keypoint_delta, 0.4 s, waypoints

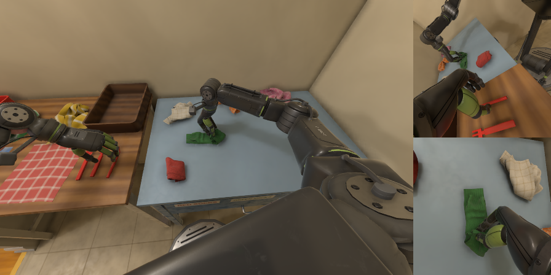R 24 524 426, 43 83 -37, -64 56 52, 1, tips 16 36 125, 21 51 126, 9 53 127, -13 47 121, -28 49 110. L -358 441 246, 0 100 -1, -99 0 -16, 44, tips 15 -17 124, 21 -76 126, 4 -76 125, -13 -77 122, -28 -79 109. Base. Head -22 52. Camera 1374, 0 79 61, 100 0 0

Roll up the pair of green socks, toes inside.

R507492494503503498457528537t499485499i500521499m495518498r499520501l500521500 L500500500496500499505500501t500500501i500500500m500500500r500500500 B500500500 E501500
